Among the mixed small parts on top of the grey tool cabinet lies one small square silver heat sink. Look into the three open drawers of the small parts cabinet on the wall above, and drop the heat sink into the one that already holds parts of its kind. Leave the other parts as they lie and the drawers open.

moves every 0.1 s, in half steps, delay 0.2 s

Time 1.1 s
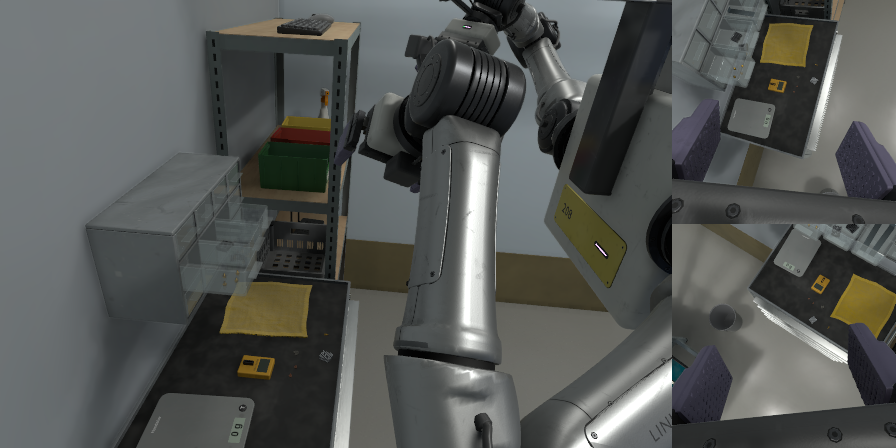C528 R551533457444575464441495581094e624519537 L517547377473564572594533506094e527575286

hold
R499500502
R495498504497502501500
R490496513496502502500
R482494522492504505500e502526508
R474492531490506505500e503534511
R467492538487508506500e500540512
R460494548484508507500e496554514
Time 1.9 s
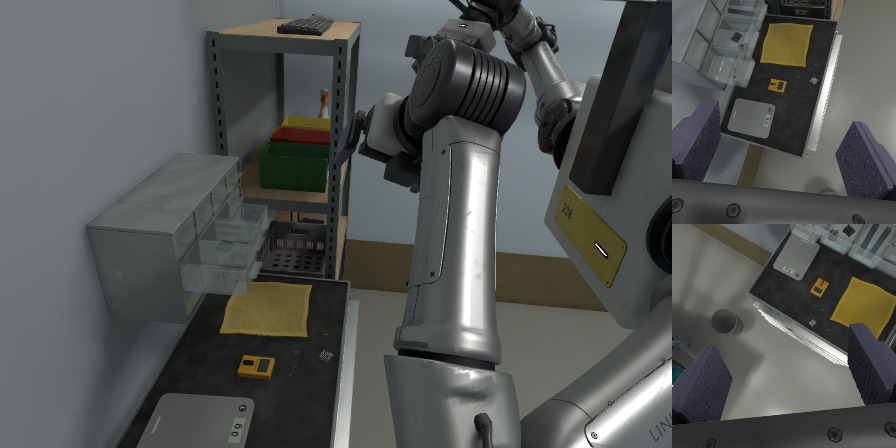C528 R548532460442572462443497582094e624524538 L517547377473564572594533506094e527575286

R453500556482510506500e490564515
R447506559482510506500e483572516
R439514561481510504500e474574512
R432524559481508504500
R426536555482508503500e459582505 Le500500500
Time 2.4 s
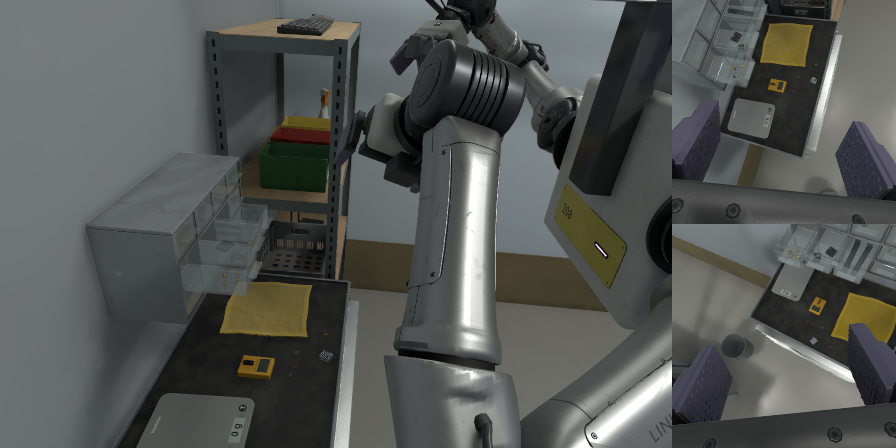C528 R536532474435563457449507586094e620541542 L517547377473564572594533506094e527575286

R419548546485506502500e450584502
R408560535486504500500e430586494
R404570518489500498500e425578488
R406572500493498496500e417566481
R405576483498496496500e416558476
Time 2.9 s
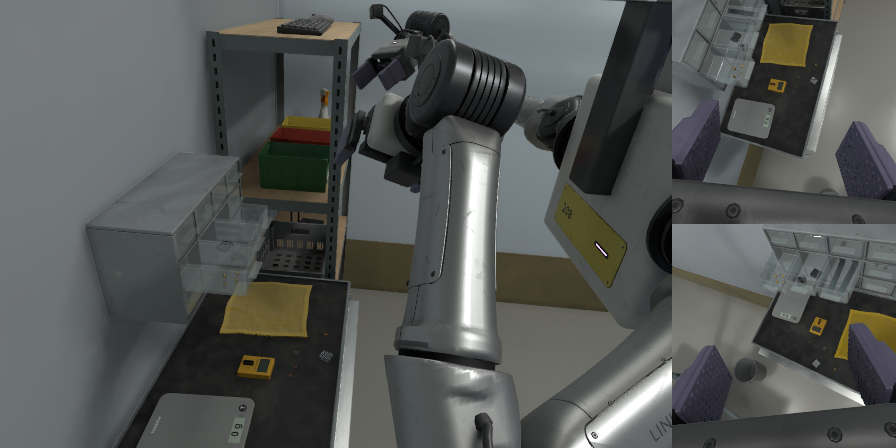C528 R515544486433555451453520586094e606563541 L517547377473564572594533506094e527575286

R403578466502492497500e410546470
R409574450506490494500e408532466
R413572439510490495500e408524462
R422566432514488497500e412516459
R428560430515488498500e418508458
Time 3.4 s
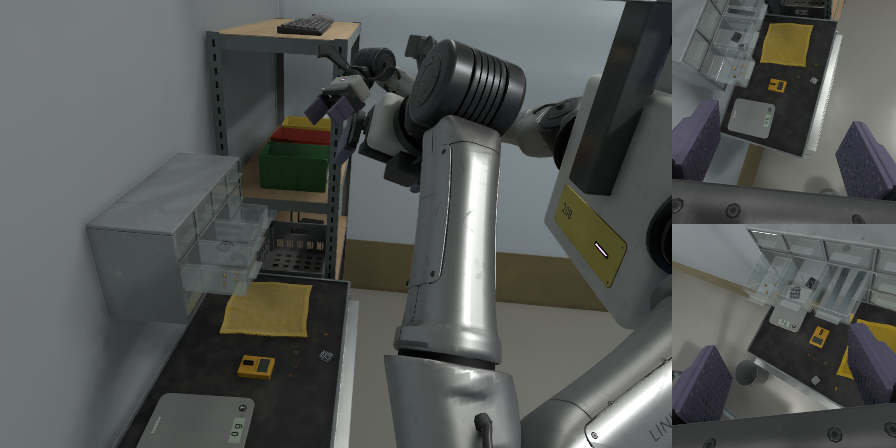C528 R490564478439558447448522583094e582574533 L517547377473564572594533506094e527575286

R437552430518488497500e423504457
R446546431520488498500e429494458
R456540438519488500500e441490463
R465532447518490502500e450488467
R471524456516492501500e460492470
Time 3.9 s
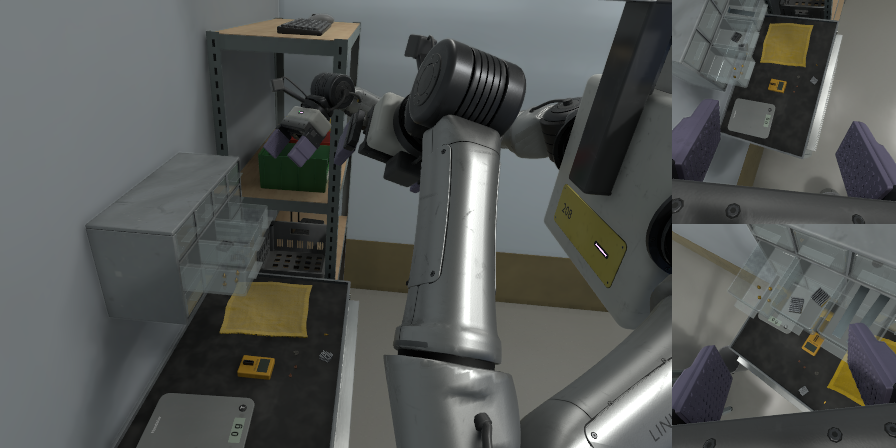C528 R473578459446568450439510579094e562574522 L517547377473564572594533506094e527575286

R478518467512494500500e466492474
R486514477509494501500e479492485
R491506488
R497502493
hold
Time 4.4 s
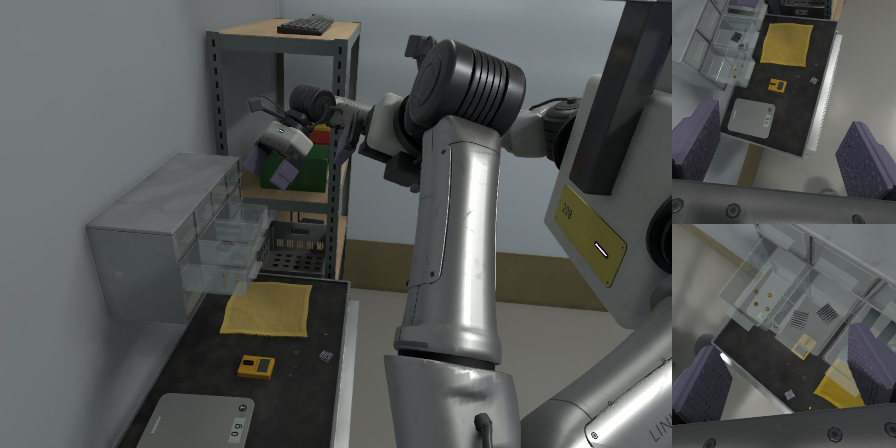C528 R467584450449573455434501575094e555572517 L517547377473564572594533506094e527575286

hold
hold
R511508502502498501460
R521518504503496499460
R541538507501494498460
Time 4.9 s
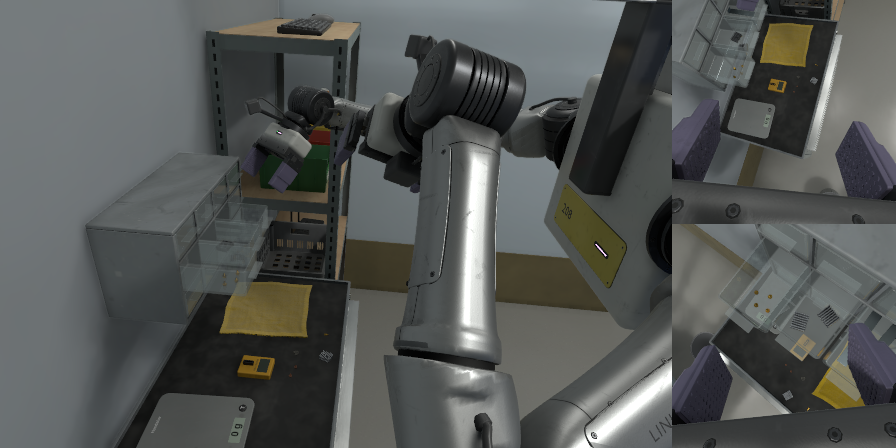C528 R467584449449573455434500575094e554572516 L517547377473564572594533506094e527575286

R557556507501492498500
R566576508501490498500
R563584509500490500460
R559590511500488500460
R554594512501488498500
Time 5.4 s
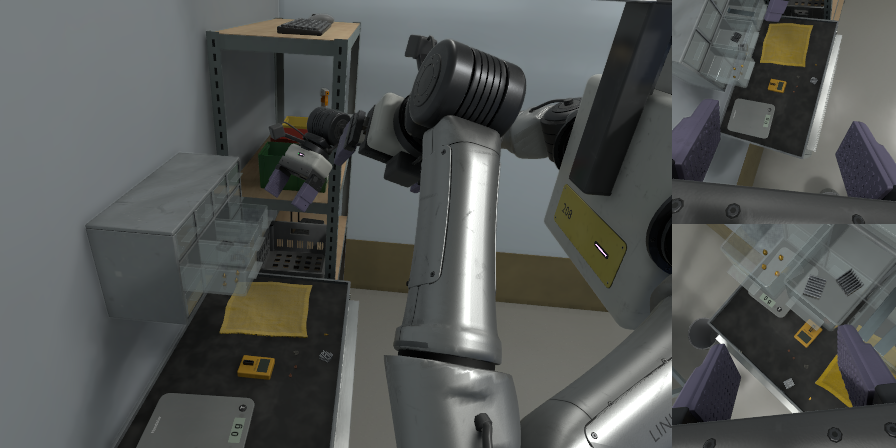C528 R480598451453574453429500570074e564577522 L517547377473564572594533506094e527575286

R544598513501488498500
R538602514501490498500
R534604514501490498500e530524505
R528604515501490498500e525524501
R524604515501490498500e518526497
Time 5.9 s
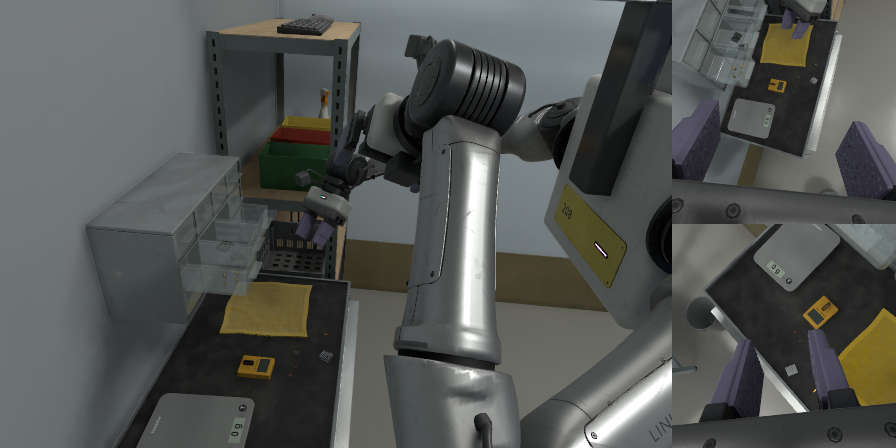C528 R493626455459575448422500562039e578586527 L517547377473564572594533506094e527575286

R524606515501490498500
R522606514503490499500
R522606514503490499500
R524606515500490500500
R524606515500490500500
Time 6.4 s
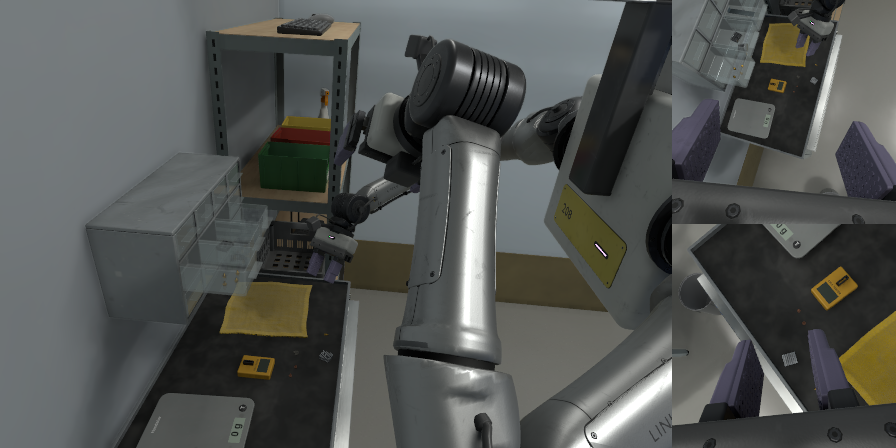C528 R499654459465576446416500554039e582594525 L517547377473564572594533506094e527575286

R524606515503490499500
R520604513503490499500
R517594511
R513584506500494500500
R507576500
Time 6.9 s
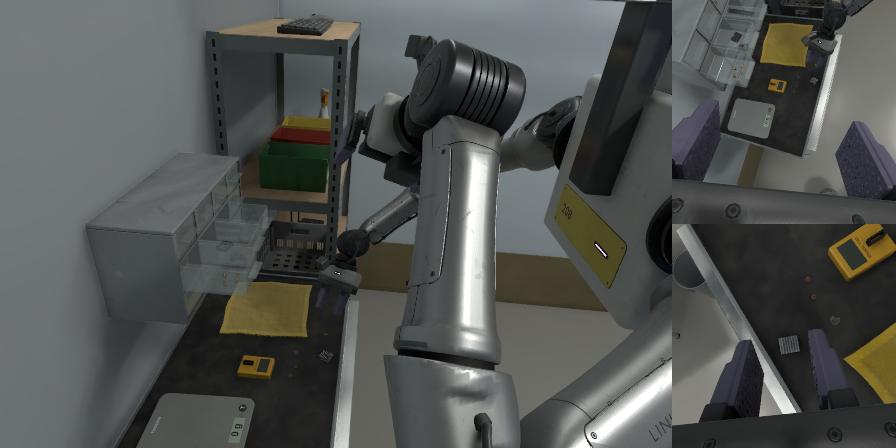C528 R505682462469576443412500547039e584606518 L517547377473564572594533506094e527575286

R503570495502496501500
R501566491
R496562488
R495550490501500498500
R496536491
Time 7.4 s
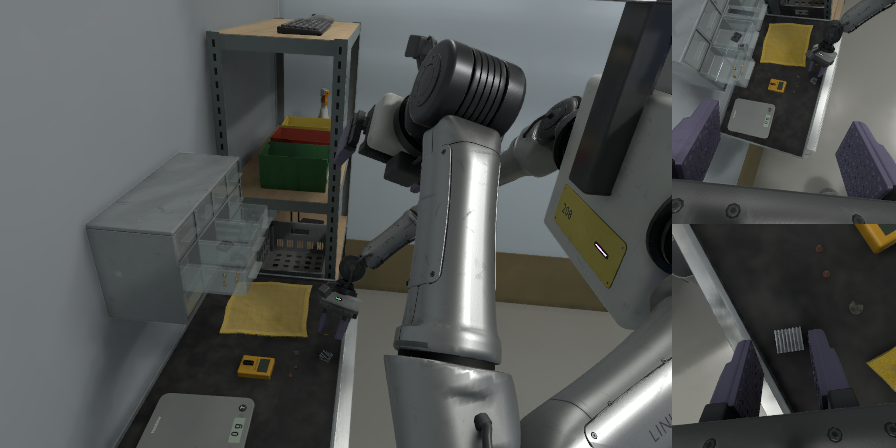C528 R505700461471577443410499544039e582617507 L517547377473564572594533506094e527575286

R497516498
R498506499
hold
hold
R493498493
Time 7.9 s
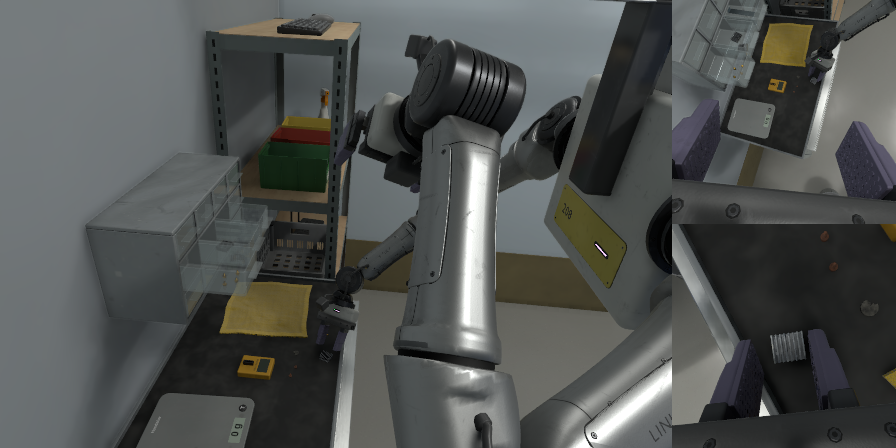C528 R505705459472577443410500544039e581619503 L517547377473564572594533506094e527575286

R490500486
R489512484
R494526487
R497528489
R498522492
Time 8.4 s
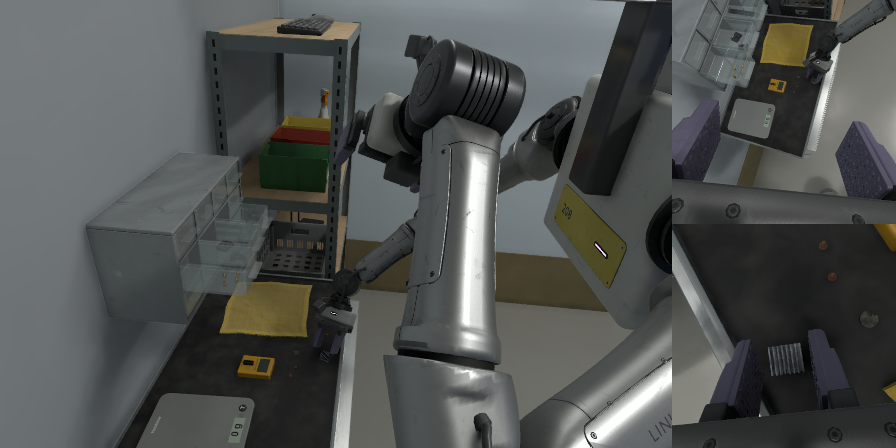C528 R503707457472577443410500544039e578621499 L517547377473564572594533506094e527575286

hold
hold
hold
R499500502500500500461
R500500500
hold
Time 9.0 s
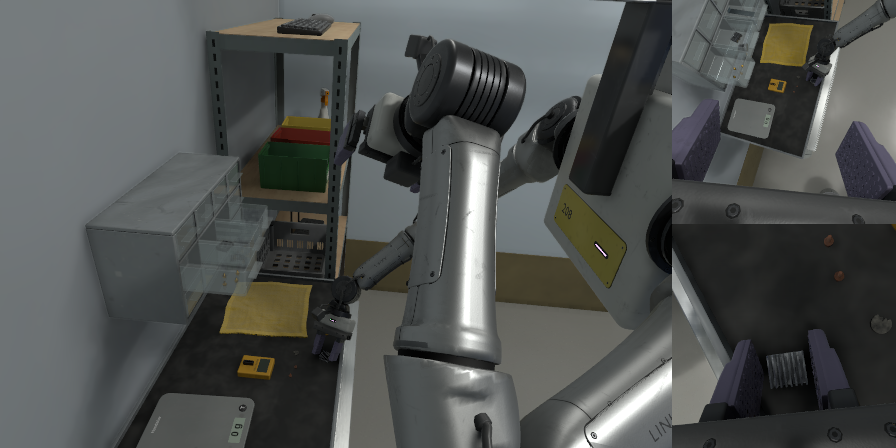C528 R503710456472577443410500544039e577623496 L517547377473564572594533506094e527575286

hold
hold
hold
R501496503
R501490503
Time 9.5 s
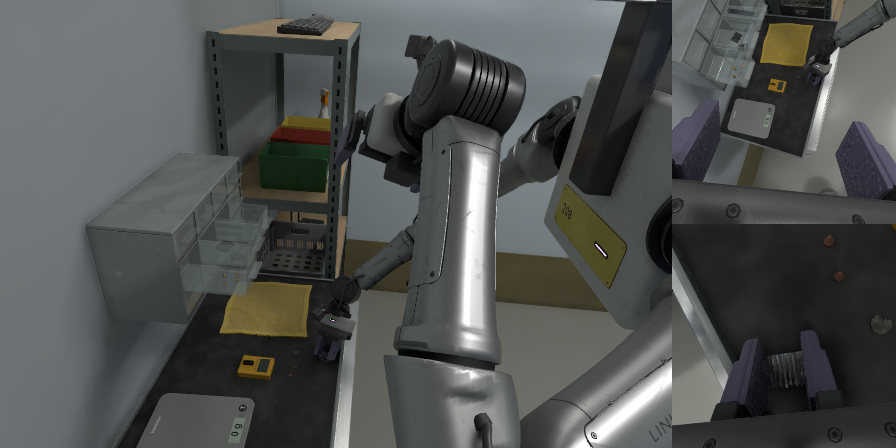C528 R503710456471577443410500544028e578623496 L517547377473564572594533506094e527575286

R503478507
R504464509
R504462512
R504470509
R503482502
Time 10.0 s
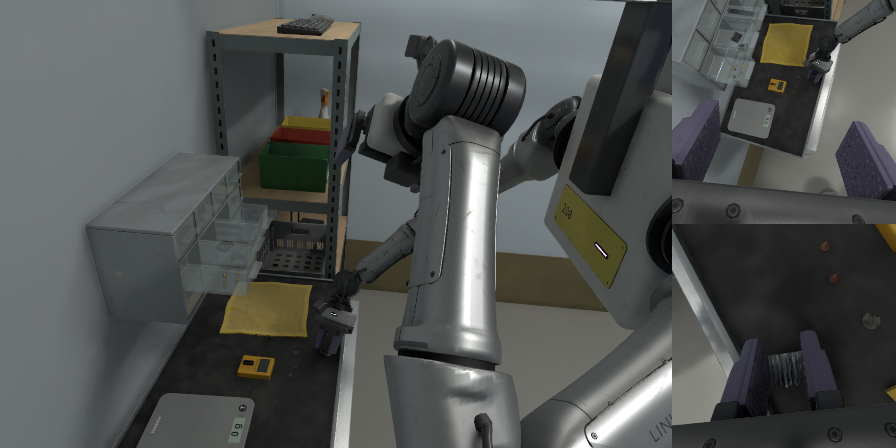C528 R503704458471577443410500545028e579619503 L517547377473564572594533506094e527575286

hold
hold
hold
R497488501500502500500
R494472499500506500500
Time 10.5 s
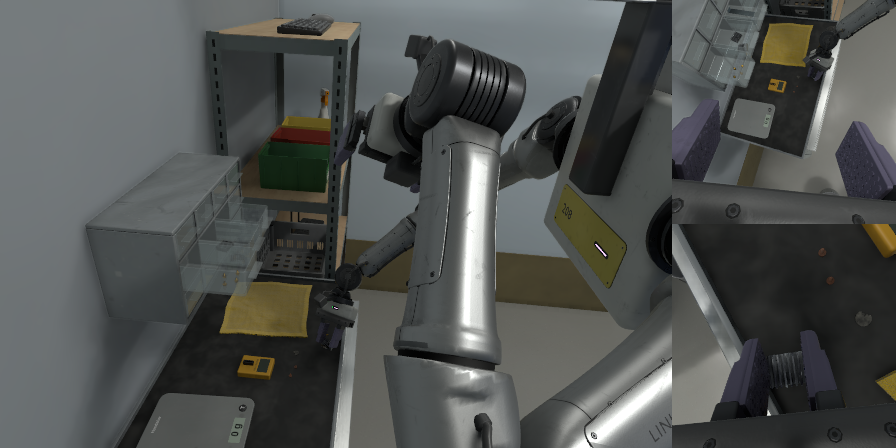C528 R504702458472577443410500544028e580618505 L517547377473564572594533506094e527575286

R489446498503512499500
R488424493503518499500
R486408492504524498500
R485400490502526497500
R483394489502526497500
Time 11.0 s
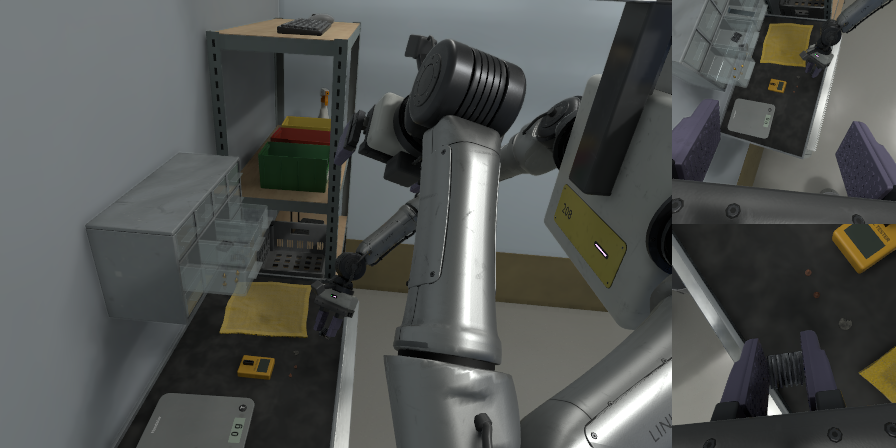C528 R501686457465579449417499556028e579608514 L517547377473564572594533506094e527575286

R483394489502526497500
R483396489502528497500
R485394490502528497500
R485394490502528497500
R484396492502526497500
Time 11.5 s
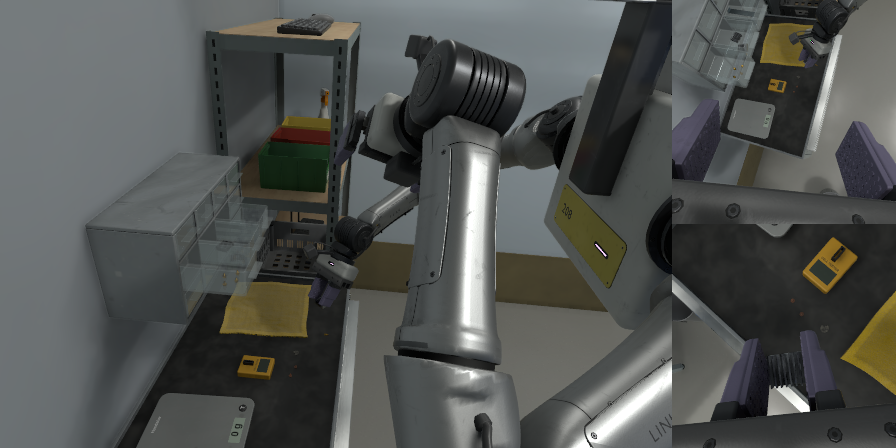C528 R497658454456581460433500574028e580599521 L517547377473564572594533506094e527575286

R483396489502526497500e476474504
R483396489502526497500e471472501
R482396491502528497500e465474495
R480396490500528496500
R473398490500528496500
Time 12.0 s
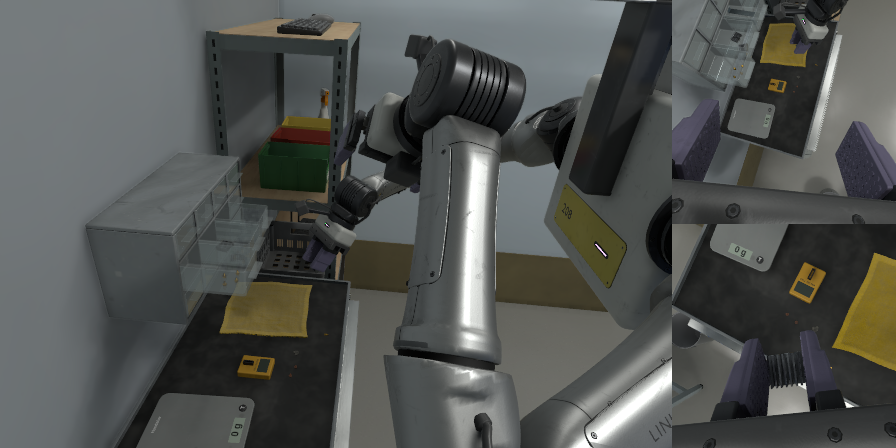C528 R493630452450583474453499588028e574593522 L517547377473564572594533506094e527575286

R465402492503530495500
R459416491503530495500
R451428491500528496500
R440446494500528496500
R429460496500528496500
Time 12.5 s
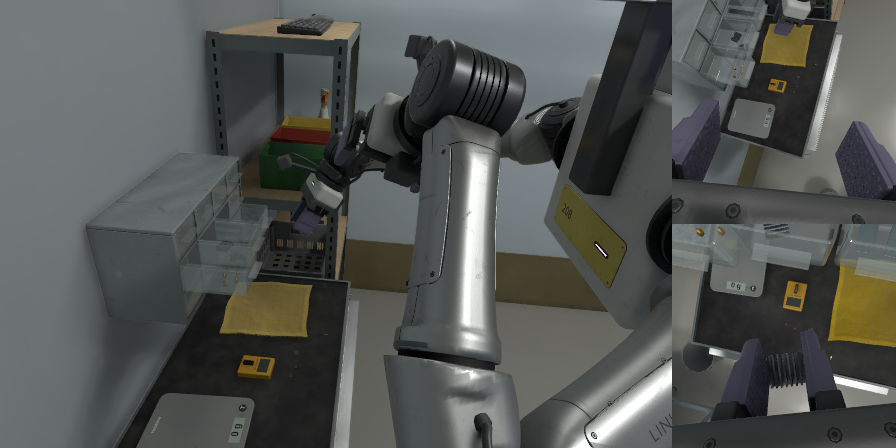C528 R483607450449585488478500597028e560587515 L517547377473564572594533506094e527575286

R421476498500526496500
R420490500500524496500
R420504500501522498500
R425516500501520498500
R441532501501514498500
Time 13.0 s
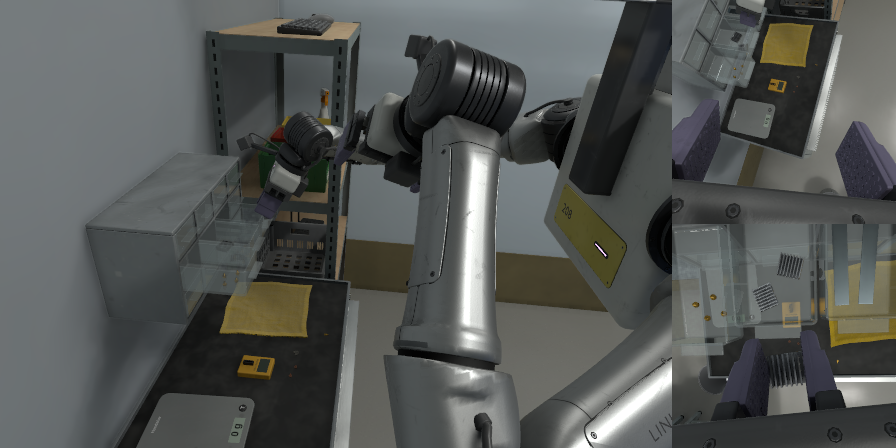C528 R466601449451587499499500600028e547584504 L517547377473564572594533506094e527575286

R460546501500510500500
R476556501
R483558501
R487550502
R492540502
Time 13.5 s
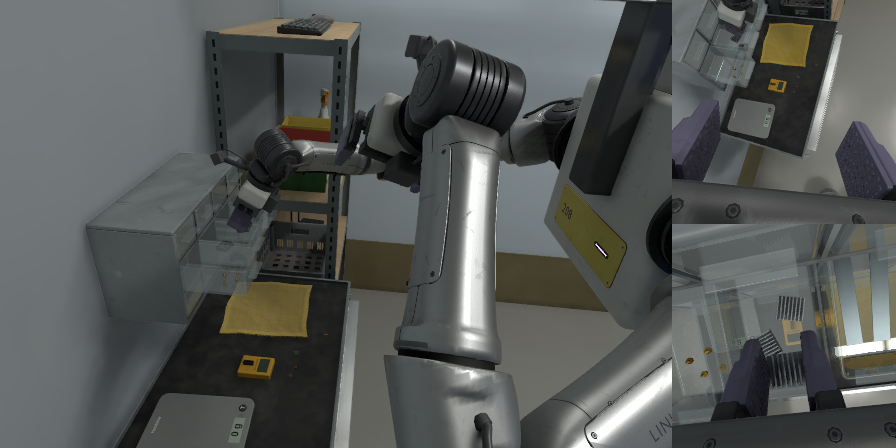C528 R453612449452588504509500600028e541586493 L517547377473564572594533506094e527575286

R494532501
R494524501
R497514501
hold
hold
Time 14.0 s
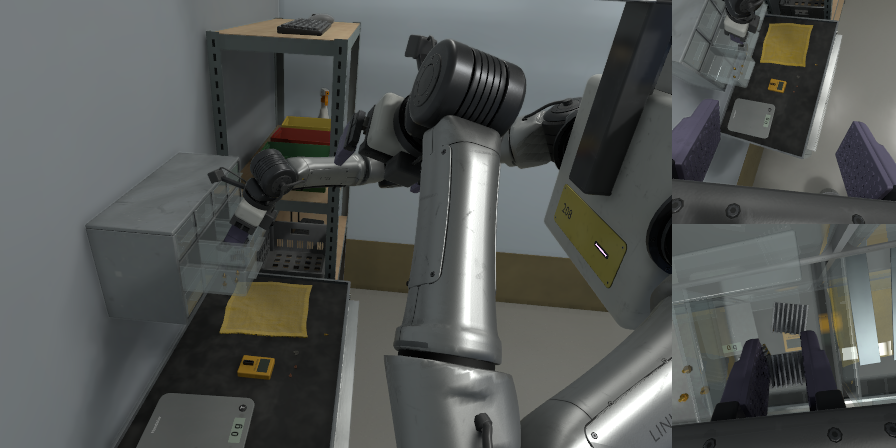C528 R451620450452588504509500600028e542589492 L517547377473564572594533506094e527575286

hold
R500500500500500500510
R500500500500500500506
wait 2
R500494500
R503482499
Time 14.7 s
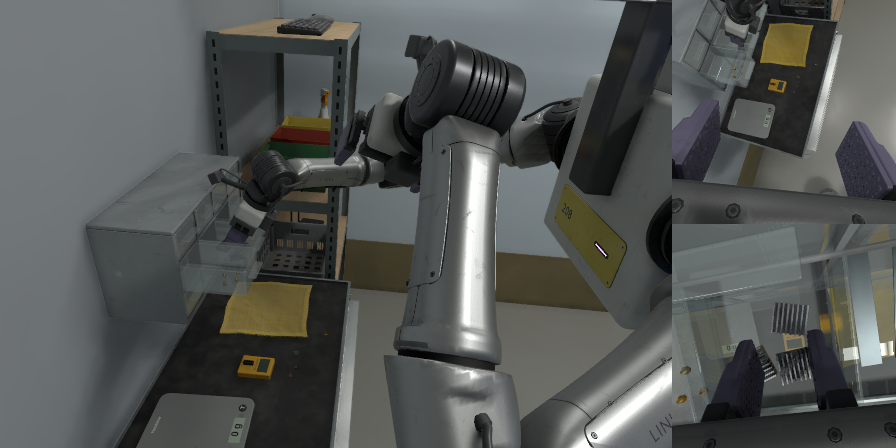C528 R451620450452588504509500600034e542589492 L517547377473564572594533506094e527575286

R507464500
R513446498
R520436498501500503500
R530434497501500510500
R540436497503500518536
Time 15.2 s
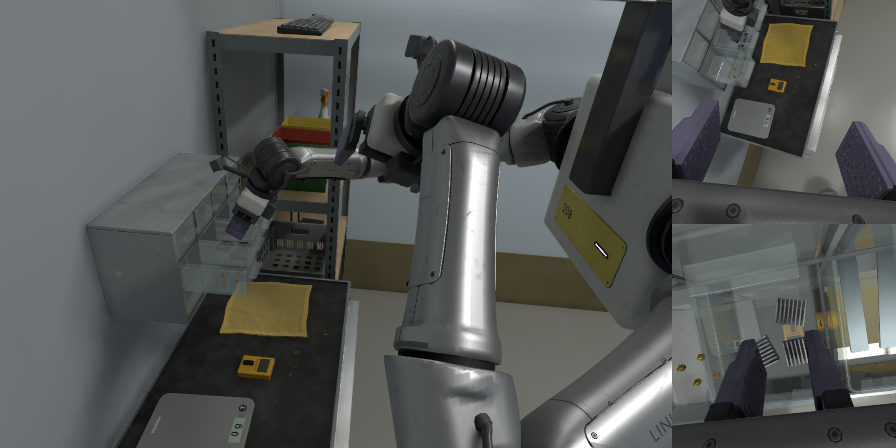C528 R453611449452587504509500600034e541586493 L517547377473564572594533506094e527575286

R547438496503500525500
R543450496502500523500
R530466497501500517500
R515480498
R507494500501500503500
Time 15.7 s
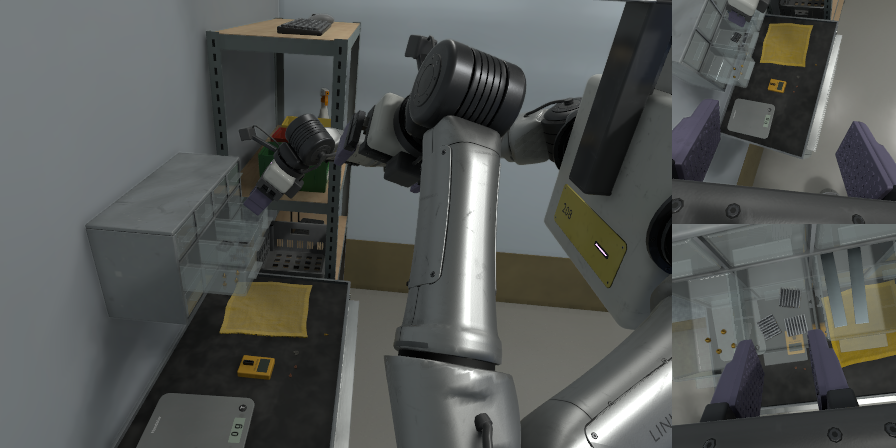C528 R464595448436577506509499600047e547584503 L517547377473564572594533506094e527575286

hold
R500502500
hold
hold
hold
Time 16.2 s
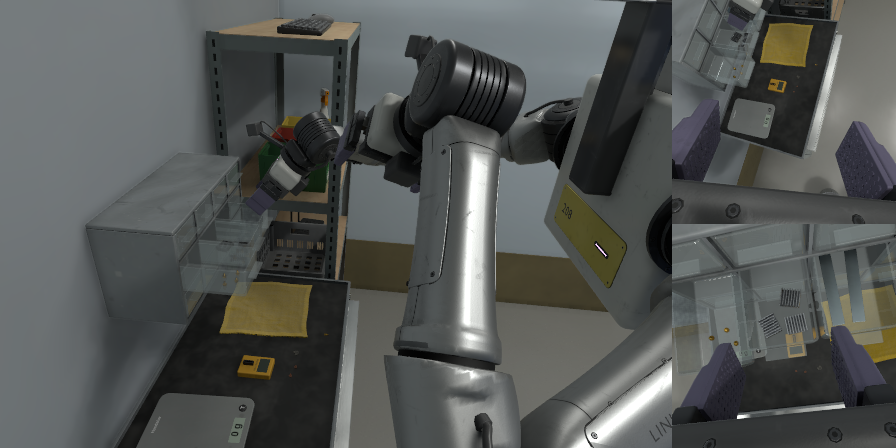C528 R465594448435576506509499600070e547584504 L517547377473564572594533506094e527575286

hold
hold
hold
hold
hold
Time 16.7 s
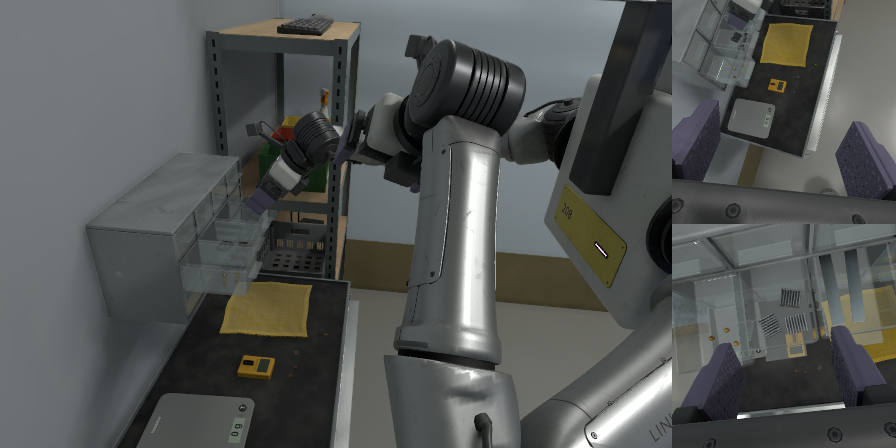C528 R465595448435576506509499600070e547584504 L517547377473564572594533506094e527575286

done
